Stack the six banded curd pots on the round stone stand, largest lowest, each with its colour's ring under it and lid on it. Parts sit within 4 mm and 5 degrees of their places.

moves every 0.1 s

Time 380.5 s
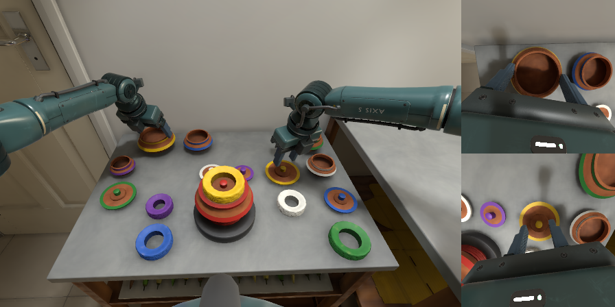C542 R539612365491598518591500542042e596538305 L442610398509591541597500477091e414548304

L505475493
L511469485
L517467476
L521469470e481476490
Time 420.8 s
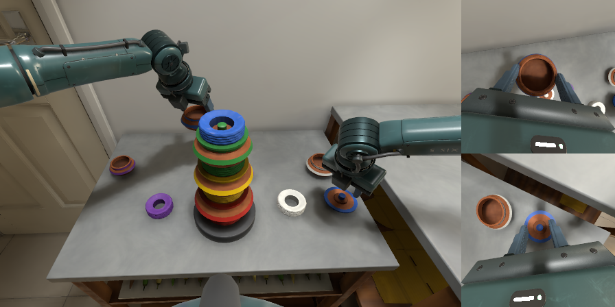C542 R574611341533591526564499423042e615531290 L480580385517586549594501465074e417530305

L509456476
L509456476
L509457476e495475491
L509458475e497474491
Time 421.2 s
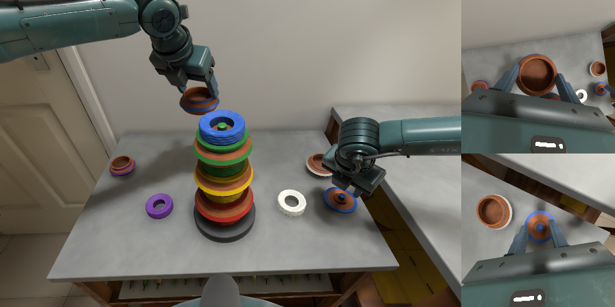C542 R574611341533591526564499423042e615531290 L484561374517585549594501465074e414520302

L509458474e498477491
L509460472e499479491
L510462471e500479490
L512464467e501479490
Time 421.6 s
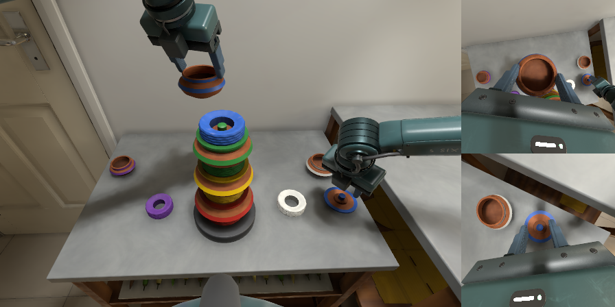C542 R574611341533591526564499423042e615531290 L489544361517586549594501465074e414510297

L514469463e501480490
L515480459e500483490
L516489456e500485491
L515499458e500489493
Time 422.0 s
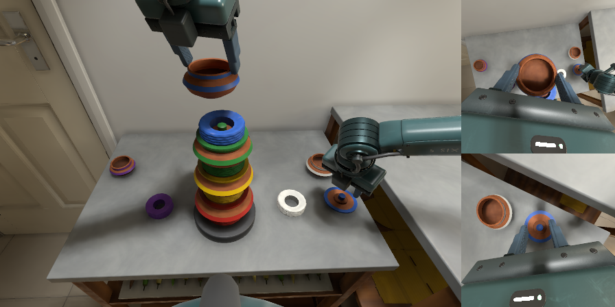C542 R574611341533591526564499423042e615531290 L495536343517585549594501465074e414502293

L513505464e501493496
L509508473e501496498
L506507482e501497499
L503504491
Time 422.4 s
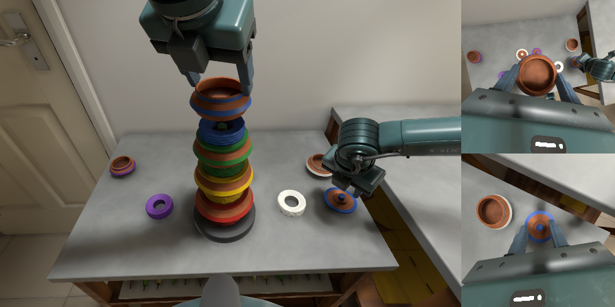C542 R574611341533591526564499423042e615531290 L499539332517585549594501465074e415499292

hold
hold
R500507500 L500504500
R500513500 L501508500
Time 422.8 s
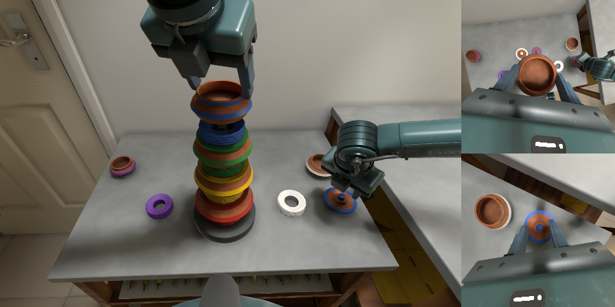C542 R574614341533591526564499423042e614531290 L499540332518586549594501465074e415500292

R501514500 L500509500
R500513500 L500508500
R500509500501500500500 L500506500
R500506500 L500504500
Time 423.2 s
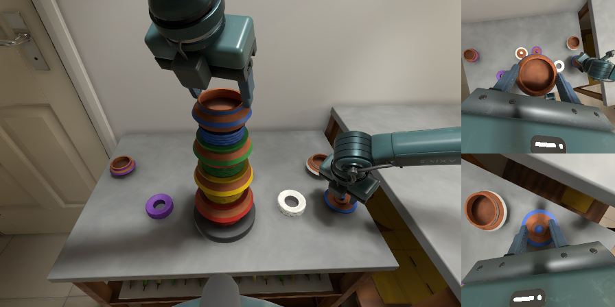C542 R574618340533591527564499423042e614534291 L499544332518586549594501465074e415501293

hold
R500501500
R500500500500500500460 L500500500500500500517
R500500500500500500460
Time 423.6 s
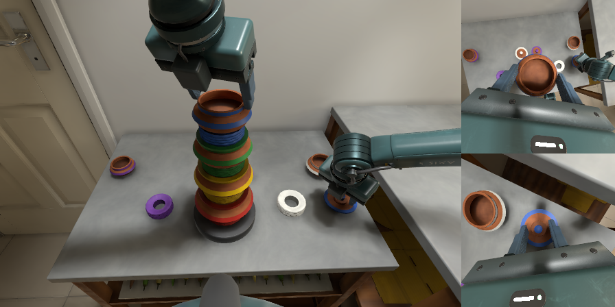C542 R574619340533591527564499423037e614534292 L499544332518585549594501465082e415501293

R500500500500500500460
R500500500500500500467
hold
hold
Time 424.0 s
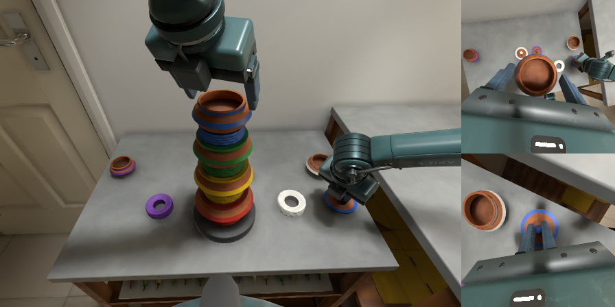C542 R574619340533591527564499423015e614534292 L499544332518585549594501465091e415501293

R500499500 L500499500
R500493500 L500492500
R498485500 L499485502500501500500
R491473500500495500500 L495482513500506500500
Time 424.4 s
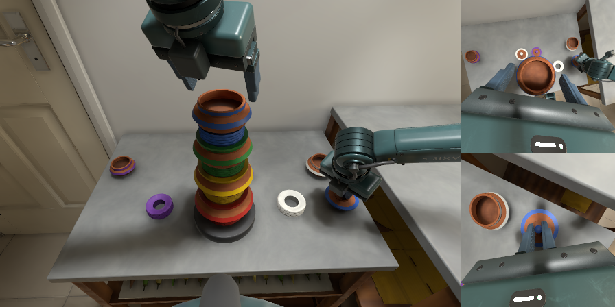C542 R573614340532591527565499424015e614533291 L499540333518586548593501463091e414500293

R484464499500490500500 L491484528501511499460
R478457498500487500500 L487490539501515499460e488515503
R474455497500486500500e496477498 L485499544501516499460e489519505
R472454497500485500500e493476500 L484511543501517499463e490525508
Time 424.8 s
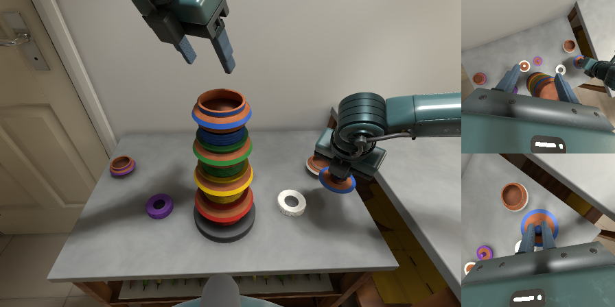C542 R563595340526591533579500439015e614525289 L493537350530585543582500443065e410507294

R471453497499485500500e492477500 L483522540501517499500e490529509
R472454497499485500500 L486532531501517499500e490530507
R472454497500485500500 L489541522501517499500e490532506
R472454496500485500500 L492546515502517499500e491533505
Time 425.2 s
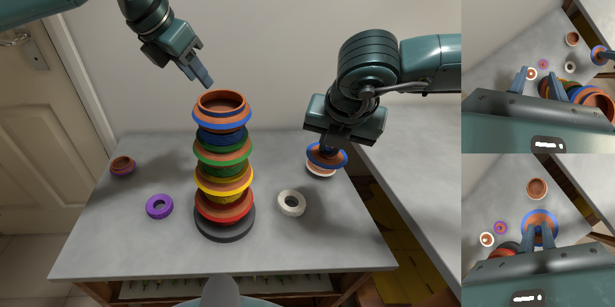C542 R550574338518591538591499459015e610515289 L487553363542584534565499424042e406520297

R472454497500485500500 L496549510502517499500e493532504
R472453497500485500500 L498551506501517499500e496531504
R472453497500485500500 L500551503501517499500
R471454496500485500500 L502552501501517499500
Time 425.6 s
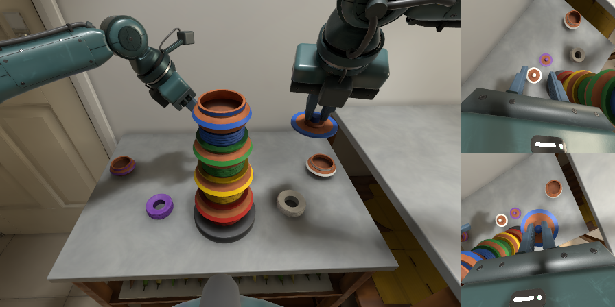C542 R538554337509591541598499481015e605506289 L486576365551583523542499409042e404535299

R470455496501485500500 L504551500501517499500
R466457495500485500500 L504551499501517499500
R462462495500485500500 L504550499501517499500e510527504
R456472494500485500500e470483506 L505546499501516499500
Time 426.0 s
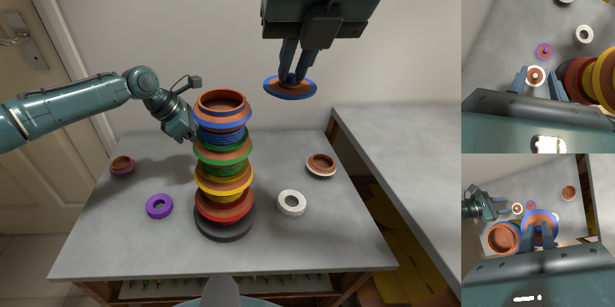C542 R522535334499591542600499504015e596498291 L488598365557582510518500402042e407548301

R451482493500485500500e467485509 L505541498501514499500
R451493494501486501500e468491511 L503531498501510499500
R457503495501488501500e472498511 L501521499501507500500
R468506496500491500500e478500509 L502509500
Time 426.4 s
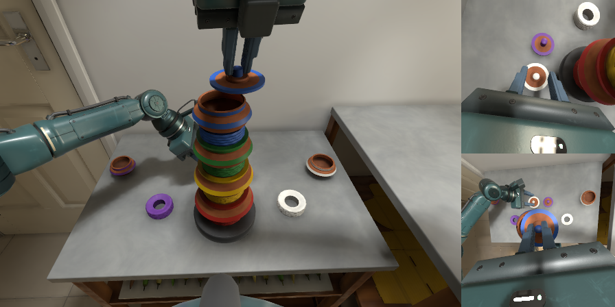C542 R502534332491591541597499524015e582494295 L490610364559581502503501400042e412556302

R478505497500493500500e485501506 L501503500
R489502499
hold
hold
hold
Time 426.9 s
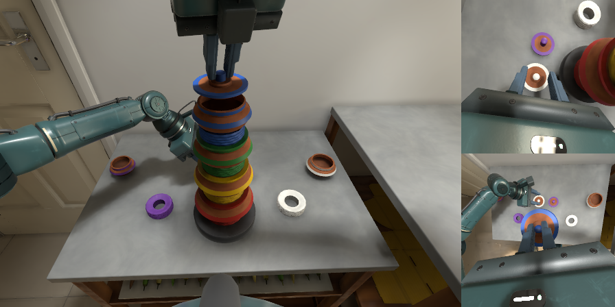C542 R497535331489591540596499528015e577494296 L490610364558581502503501400042e413556302

hold
hold
R501501500
hold
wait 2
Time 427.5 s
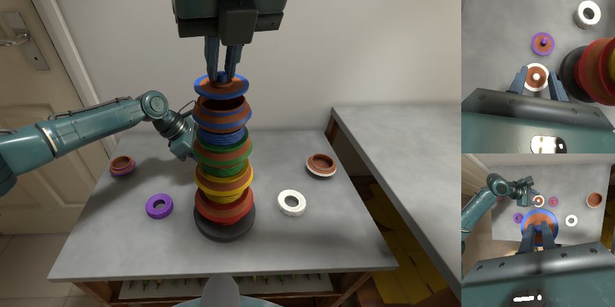C542 R498535331489591540596499528015e578495297 L490610364558581503503501400042e413556302

R500505500
R499510500
R499510500
R500509500
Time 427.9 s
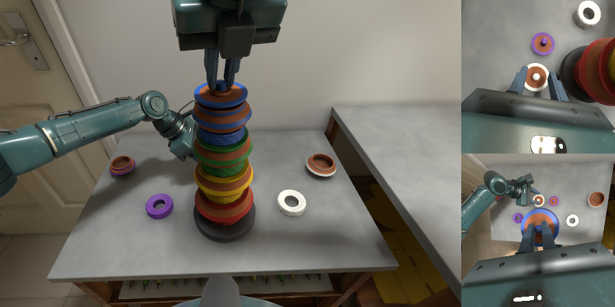C542 R497539331489591540596499528015e578496297 L490610364558581503503501400042e413556302

R501507500
R500505500500500500519
hold
R500501500
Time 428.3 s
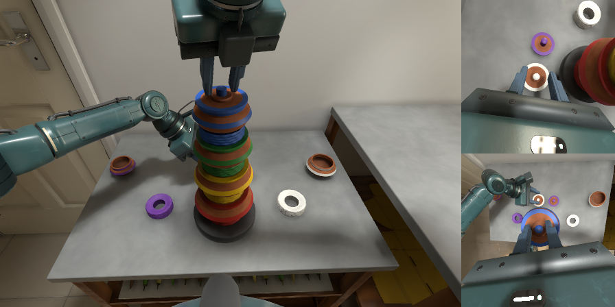C542 R497541331489591541596499528033e578497298 L490610364558581503503501400042e413556302

hold
R500499500
R500491500
R503483500500500500540
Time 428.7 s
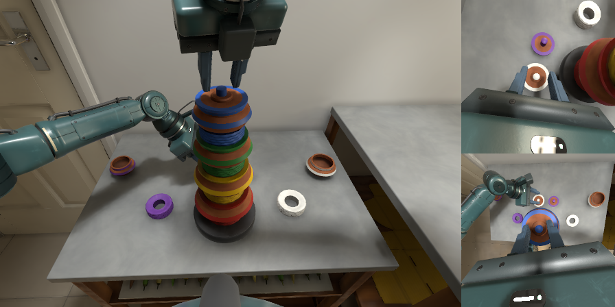C542 R498538331489591540596499528035e578496298 L490610364558581503503501400042e413556302

R516482499499499500540
R531485499498498499540
R544494500497497499540e537507488
R550505500497496499534e543513486
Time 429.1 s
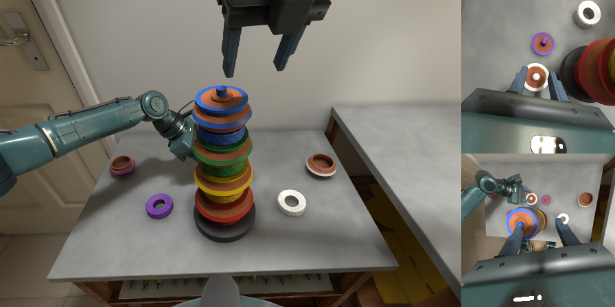C542 R513534331488592537595500532071e588497294 L490610364558581503503501400042e413556302

R548518500497496498500
R542530502497496498500
R532541504497496498500
R523547504497496498500
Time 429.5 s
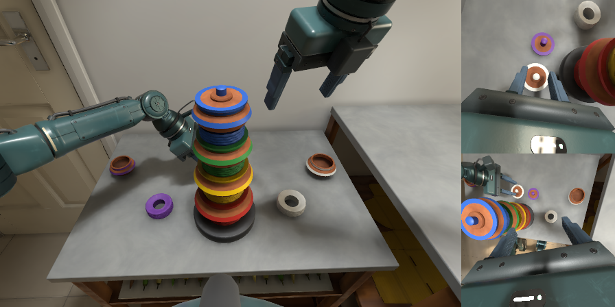C542 R529548332488594532592499538092e605507290 L490610364558581503503501400042e413556302

R516550504496496498500e516523499
R512551504497496499500e511521500
R510552504497496499500e509522502
R509553505497496499500
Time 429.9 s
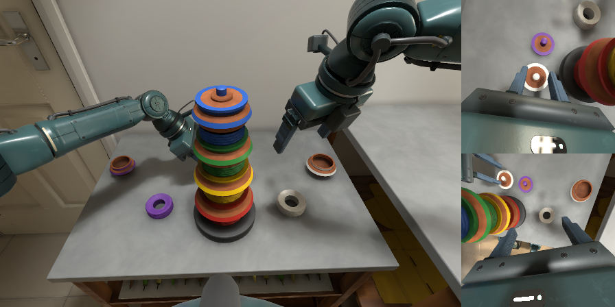C542 R535571334488596526590499544092e611518290 L490610364558581503503501400042e413556302

R507552505497496498500
R507552505497496498500
R507551505497496499500
R507552505497497499500e498520506
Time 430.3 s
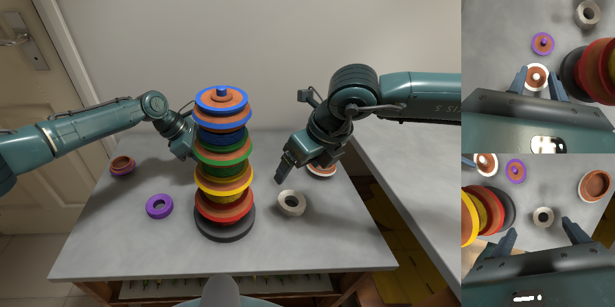C542 R538595336489597521587500549092e612529292 L490610364558581503503501400042e413556302

R506548504498497499500e498517505
R505541504498497499500e497515505
R504532503498497499500
R502521502
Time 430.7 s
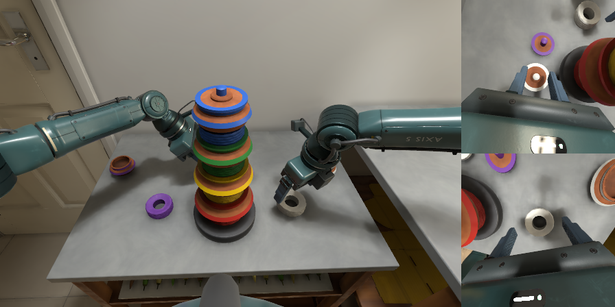C542 R540611337489598517585500553092e610535295 L490610364558581502503501400042e413556302

R501510500
R500503500500500500500
hold
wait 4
R500499500
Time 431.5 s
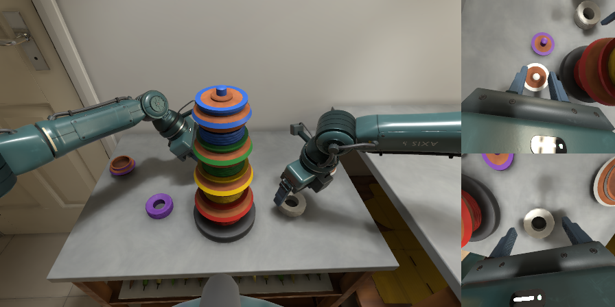C542 R540613337489598517585500553092e610537295 L490610364558581503503501400042e413556302

hold
hold
hold
R500511501
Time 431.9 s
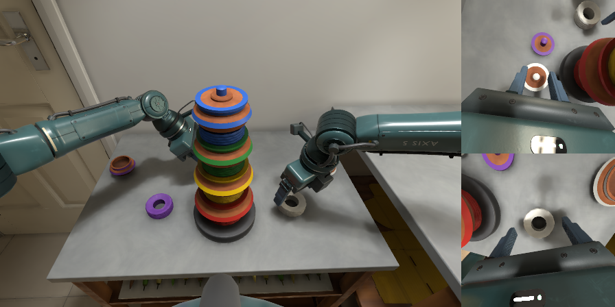C542 R540613337489598517585500553092e610537295 L490610364558581503503501400042e413556302

R499522501
R499524500 L500500500
R500517500
R501509499
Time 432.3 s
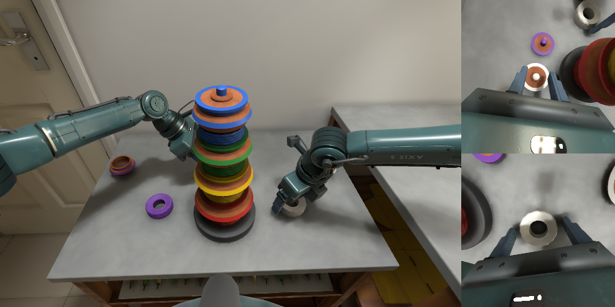C542 R540622337489598517585500553092e609541297 L490610364558581503503501400042e413556302

hold
hold
R500500500500500500460
R500500500500500500460
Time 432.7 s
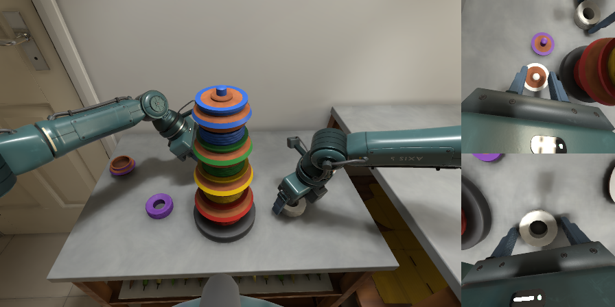C542 R540622337489598517585500553083e609541296 L490610364558581503503501400042e413556302

R500500500500500500460
R500500500500500500460
R500500500500500500490
R500500500500500500490
R500499500500500500490
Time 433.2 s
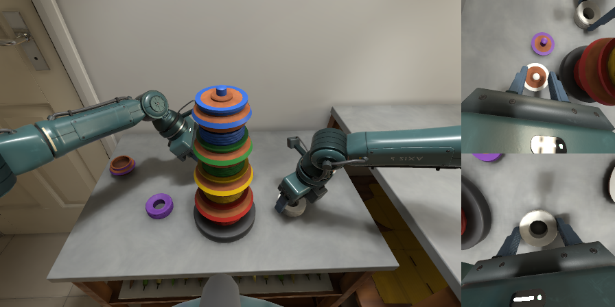C542 R540622337489598517585500553071e609541296 L490610364558581503503501400042e413556302

R500493500
R500484500
R499472499
R497460499
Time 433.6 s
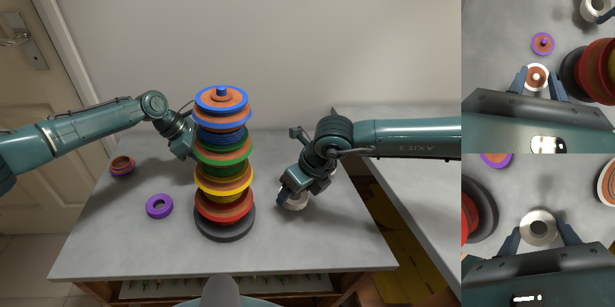C542 R539613337489598517585500553071e610538295 L490610364558581502503501400042e413556302

R495451499
R495448498e501475496
R494446497e498474497
R492445498e496475498
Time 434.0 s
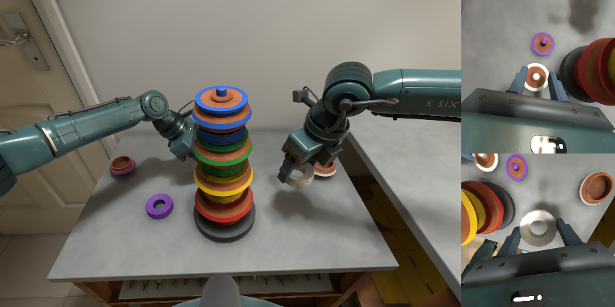C542 R537590336489598517585500553071e610528294 L490610364558581503503501400042e413556302

R491445498e494477499
R491445498e492477499
R490446497e489476500
R488447497e487476501
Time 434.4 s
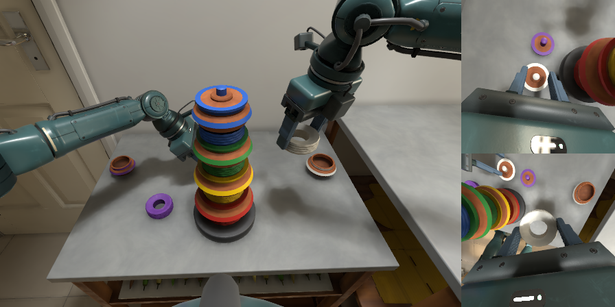C542 R533565335490598517585500553071e607518293 L490610364558581502503501400042e413556302

R485447497e484476502
R483448497e481475502
R479451497e477475503
R473453496e472476505
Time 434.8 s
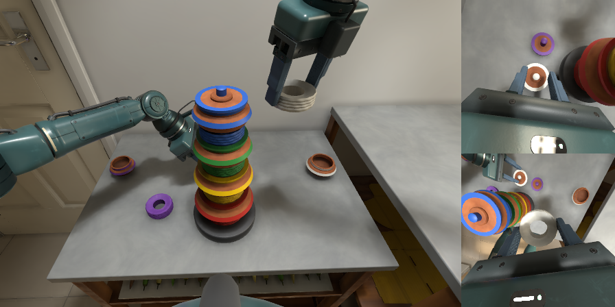C542 R524543334490598517585500553071e599506294 L490610364558581503503501400042e413556302

R464461495e465476506
R457471495
R455484495
R457496495
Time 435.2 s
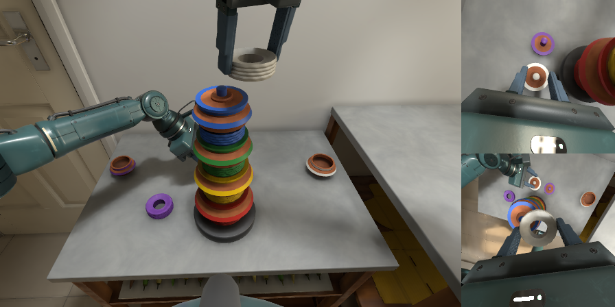C542 R506532332490598517585499553071e582498297 L490610364558581503503501400042e413556302

R467503496
R479505498
R490503499
R497501500
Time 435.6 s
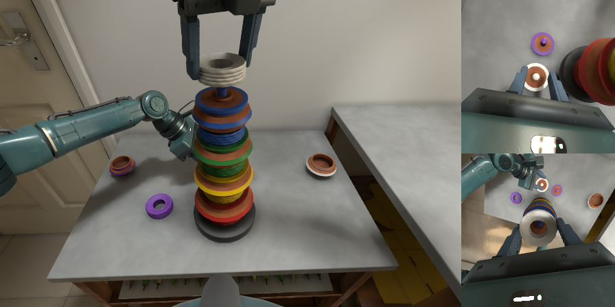C542 R497533331490598517585499553071e573497299 L490610364558581503503501400042e413556302

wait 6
R501500500
hold
hold
hold
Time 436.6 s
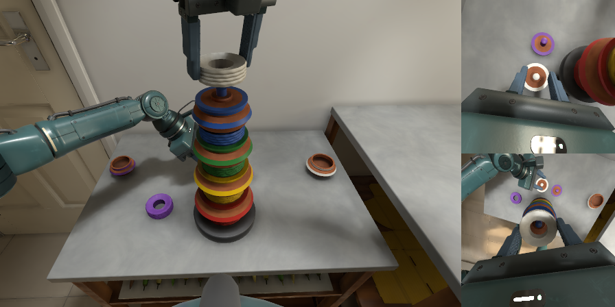C542 R498533331490598517585499553071e573497299 L490610364558581503503501400042e413556302

R500508499
R499515499e503502501
R499515500
R500513500
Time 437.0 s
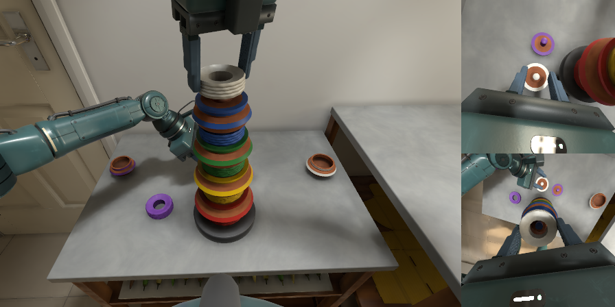C542 R497538330490598517585499553071e574498300 L490610364558581503503501400042e413556302

R501510500
R501507500500500500516
R500504500
hold
